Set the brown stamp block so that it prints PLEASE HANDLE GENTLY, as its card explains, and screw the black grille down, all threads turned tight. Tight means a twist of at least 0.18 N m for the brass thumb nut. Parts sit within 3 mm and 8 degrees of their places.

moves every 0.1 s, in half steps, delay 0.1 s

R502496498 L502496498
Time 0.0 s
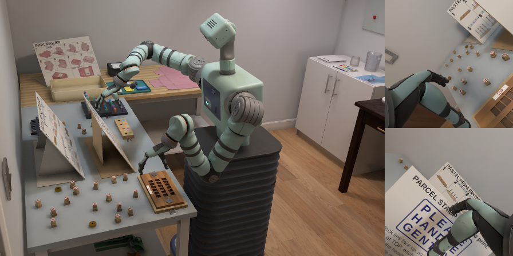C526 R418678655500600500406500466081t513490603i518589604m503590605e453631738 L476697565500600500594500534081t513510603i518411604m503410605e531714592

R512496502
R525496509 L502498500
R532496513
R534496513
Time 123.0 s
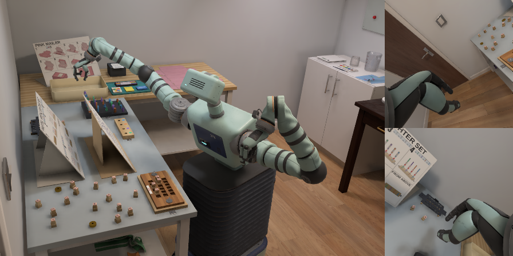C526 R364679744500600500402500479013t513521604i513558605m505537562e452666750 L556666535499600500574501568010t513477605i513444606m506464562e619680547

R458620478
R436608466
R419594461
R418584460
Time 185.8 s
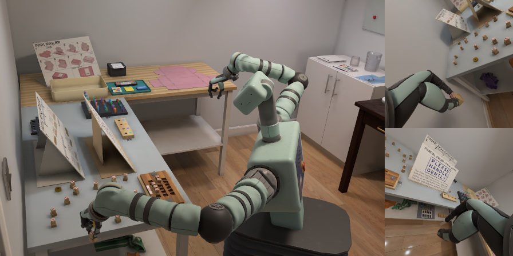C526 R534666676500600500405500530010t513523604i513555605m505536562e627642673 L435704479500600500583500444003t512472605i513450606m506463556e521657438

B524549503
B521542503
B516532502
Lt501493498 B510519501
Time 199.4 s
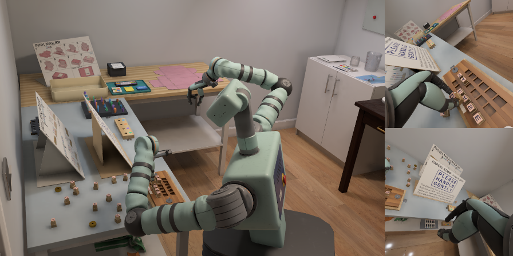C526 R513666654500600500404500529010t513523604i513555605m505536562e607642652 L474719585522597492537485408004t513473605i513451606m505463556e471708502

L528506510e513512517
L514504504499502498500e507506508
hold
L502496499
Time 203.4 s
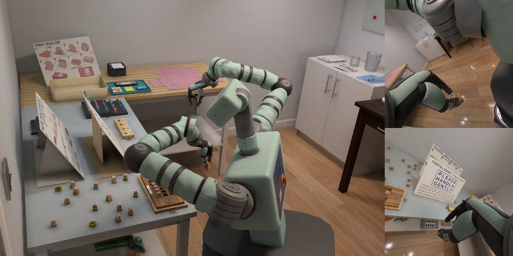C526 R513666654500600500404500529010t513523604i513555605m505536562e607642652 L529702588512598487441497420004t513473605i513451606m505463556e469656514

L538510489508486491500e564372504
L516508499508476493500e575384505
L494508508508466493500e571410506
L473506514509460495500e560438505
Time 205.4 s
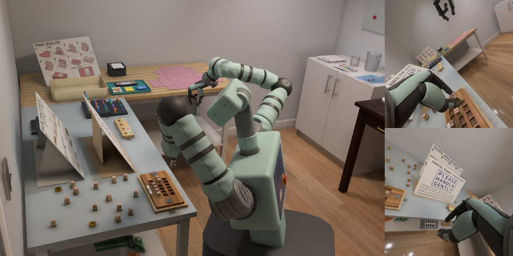C526 R513666654500600500404500529010t513523604i513555605m505536562e607642652 L492704591510597523538517409004t513473605i513451606m505463556e494612509

L470544484e435554486
L468548483500500500500e440556487
L473542485
L480536487
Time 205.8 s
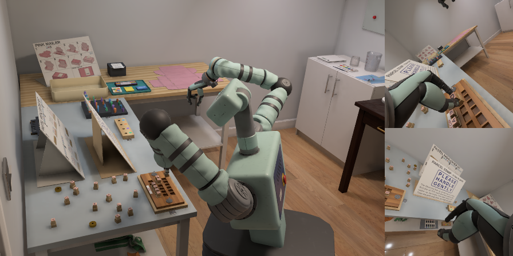C526 R513666654500600500404500529010t513523604i513555605m505536562e607642652 L485714588510597523538518409004t513473605i513451606m505463556e482622506

L487526491
L492520494
L494510495
hold
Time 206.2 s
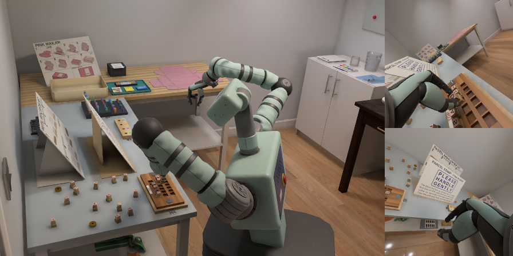C526 R513666654500600500404500529010t513523604i513555605m505536562e607642652 L482721587510597523538518409004t513473605i513451606m505463556e477629505

L501496498
hold
hold
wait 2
L499516498504500493500
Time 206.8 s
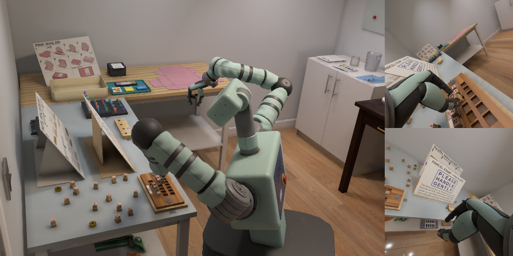C526 R513666654500600500404500529010t513523604i513555605m505536562e607642652 L482721587510597523538518409004t513473605i513451606m505463556e476629505

L498532499507498488500
L497532497505498490500
L499522498
L502512499
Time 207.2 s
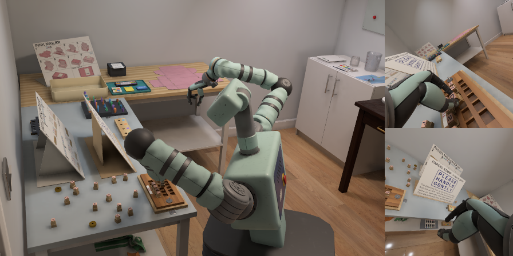C526 R513666654500600500404500529010t513523604i513555605m505536562e607642652 L482726587516595526540518410004t513473605i513451606m505463556e471638503

L503504497
L500500494
L497500490498500501500
L498500494491500505500
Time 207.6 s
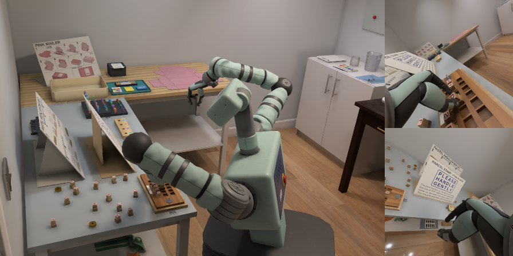C526 R513666654500600500404500529010t513523604i513555605m505536562e607642652 L482728587516595527540518410004t513473605i513451606m505463556e470640502

L502498501481500508500
L506498507476500509500
L507500508476500511500
L506502507478500511500
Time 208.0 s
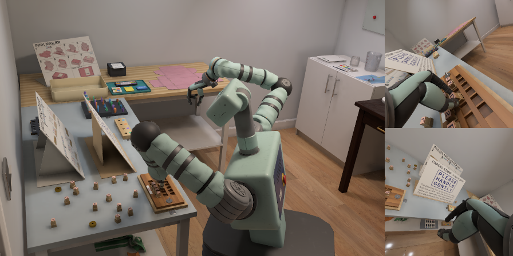C526 R513666654500600500404500529010t513523604i513555605m505536562e607642652 L482729587512598515539509408003t513473605i513450606m505463556e477632511

L504502505482500510500
L503502503489500505500
L504504501
hold
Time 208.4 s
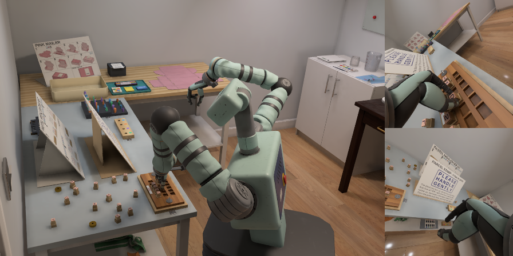C526 R513666654500600500404500529010t513523604i513555605m505536562e607642652 L482730588506600502539500408003t513473605i513450606m505463556e489626522

L502498499
hold
hold
Lt501495498i501504499
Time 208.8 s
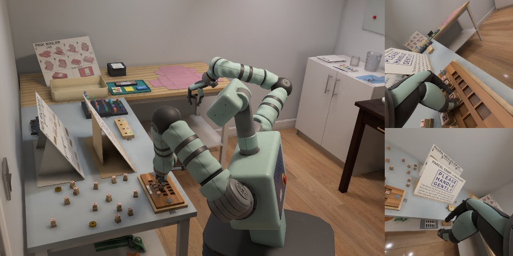C526 R513666654500600500404500529010t513523604i513555605m505536562e607642652 L482731588506600502539499408004t513473605i513451606m505463556e489627523

Lt500498500i500501500
Lt500501500i500499500
Lt500501500i500499500
Lt500502500i500498500
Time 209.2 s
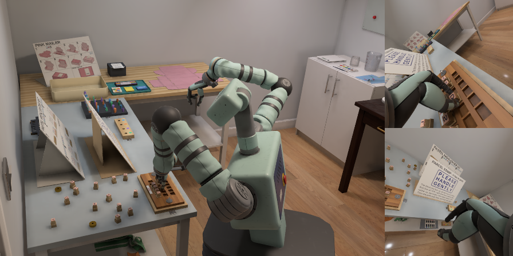C526 R513666654500600500404500529010t513523604i513555605m505536562e607642652 L482731588506600502539499408005t513474605i513449606m505463556e489627523

Lt500502500i499497500
Lt500504500i499495500m500500501
Lt500502500m500501503
Li500498500m500500504
Lm500500504
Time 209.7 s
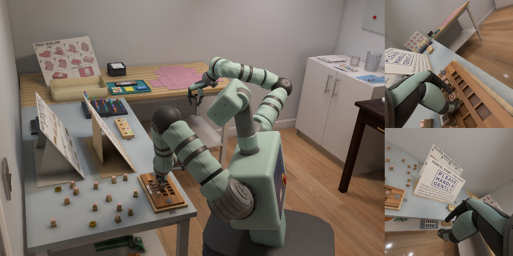C526 R513666654500600500404500529010t513523604i513555605m505536562e607642652 L482731588506600502539499408011t513478605i513445606m505463557e489627523

Lt500499499m500500502
Lm500500502
L501494498
L496472495
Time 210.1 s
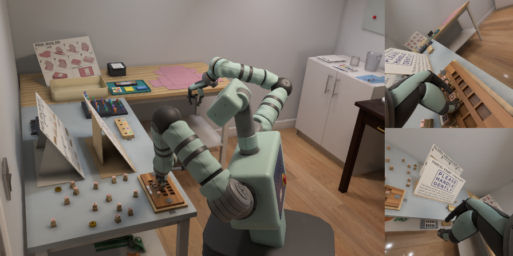C526 R513666654500600500404500529010t513523604i513555605m505536562e607642652 L482731588506600502539499408010t513477604i513444606m505464561e489627523

L485450492500496500500m500500501
L454452478501486502500
L419464466499478502500
L396480458498472501500
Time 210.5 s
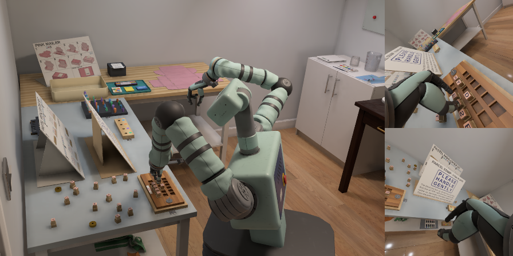C526 R513666654500600500404500529010t513523604i513555605m505536562e607642652 L475722585505600502545500411010t513476604i513444606m505464562e492621520

L391490457498472501500
L419496468499478502500
L452496479499486502500
L466494483499490502500
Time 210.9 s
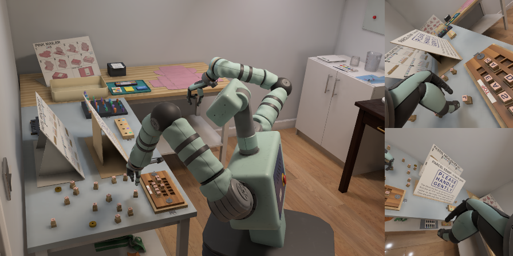C526 R513666654500600500404500529010t513523604i513555605m505536562e607642652 L455721578505600502560499420010t513476604i513444606m505464562e489621516

L468494484499490502500
L466496485501490502500e488510495
L464498484501490502500e480514487
L450496479499486502500e471518479
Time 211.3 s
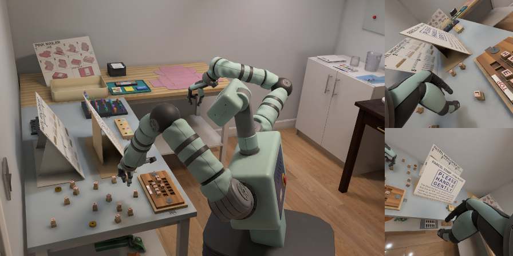C526 R513666654500600500404500529010t513523604i513555605m505536562e607642652 L447720575504600502566499425010t513476604i513444606m505464562e488621515

L424494470499480502500e445532448
L404496460498474501500e425552422
L390496453498470501500e425570422
L385494451499470502500e436578431
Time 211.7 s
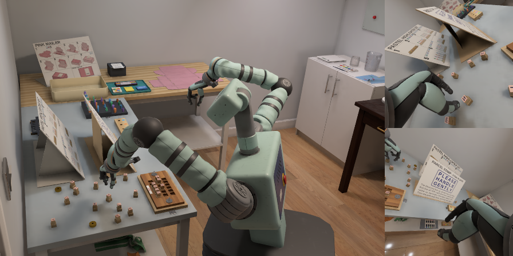C526 R513666654500600500404500529010t513523604i513555605m505536562e607642652 L429720568503600501578498437010t513476604i513444606m505464562e477628504

L388494454499470504500e447580449
L396494458499472504500
L408492463501474504500
L422494469501478504500
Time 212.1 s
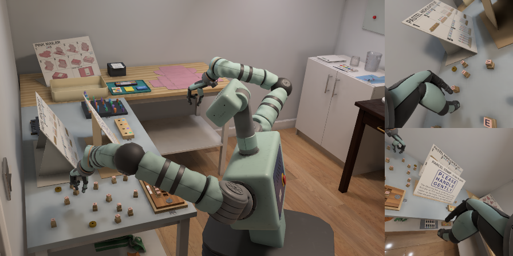C526 R513666654500600500404500529010t513523604i513555605m505536562e607642652 L405720558502600500590498455010t513476604i513444606m505464562e466644493

L434494474499482504500
L451496481501486504500
L477496492
hold
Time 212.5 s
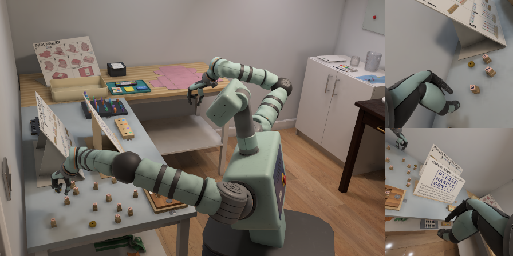C526 R513666654500600500404500529010t513523604i513555605m505536562e607642652 L392719553501600500594499467010t513476604i513444606m505464562e464652495

hold
hold
hold
L501498498
B501494500
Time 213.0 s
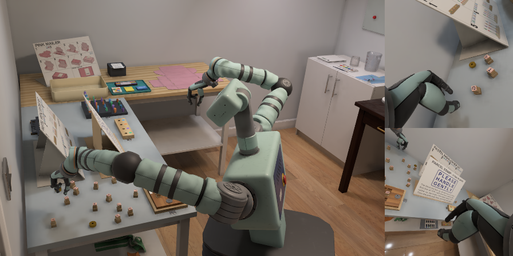C526 R513666654500600500404500529010t513523604i513555605m505536562e607642652 L391719554500600501594500467010t513476604i513444606m505464562e464652495

B502480499
L503496503498500501500 B504465498
B505456497
B506454497
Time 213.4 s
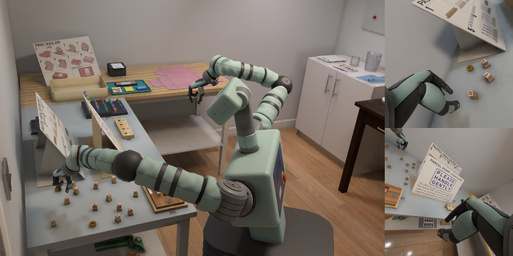C526 R514665660500600501404500529010t513523604i513555605m505536562e609642660 L392719561500600501594500467010t513476604i513444606m505464562e465653504

L504496501 B505460498
B503474499
hold
hold
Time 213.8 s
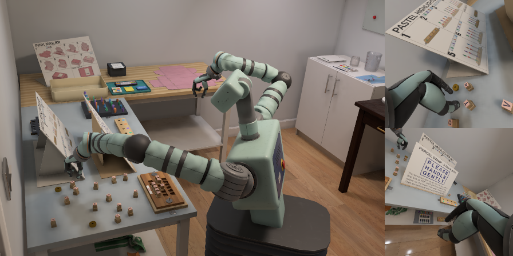C526 R519667682500600499405500530010t513523604i513555605m505536562e612642676 L396719582500600499594500466010t513476604i513444606m505464562e468652520

hold
hold
hold
hold
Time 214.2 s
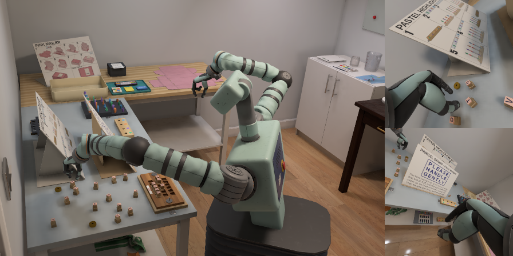C526 R518665678500600501404500530010t513523604i513555605m505536562e612642676 L396719579500600500594500466010t513476604i513444606m505464562e468652521

hold
hold
hold
hold
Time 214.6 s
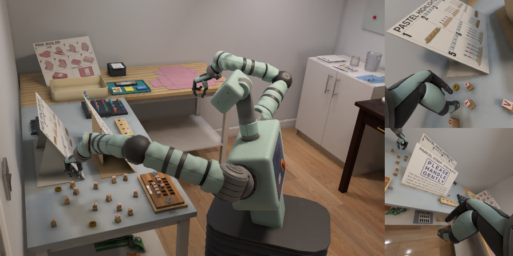C526 R518666680500600500405500530010t513523604i513555605m505536562e612642676 L396719580500600500594500466010t513476604i513444606m505464562e468652521

L504522499
L504544499
L501552497
L501548497
